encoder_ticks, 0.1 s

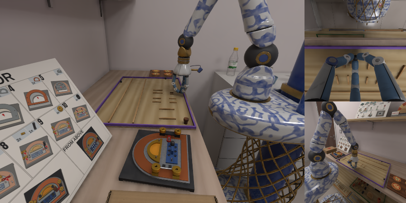R joints 18 17 -11 135 8 27 -96, 342 -147 40, 1 0 -100, 49 87 0, 9, tips 0 -12 147, 11 6 147, -10 6 147. Torso joints 550. Base. Camera 451 669 348, 5 -90 -42, -100 -6 1
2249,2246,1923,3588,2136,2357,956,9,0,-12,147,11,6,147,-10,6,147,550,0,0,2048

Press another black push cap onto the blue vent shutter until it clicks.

2249,2246,1922,3588,2136,2358,957,0,0,-6,144,5,3,143,-5,3,143,550,0,0,2048
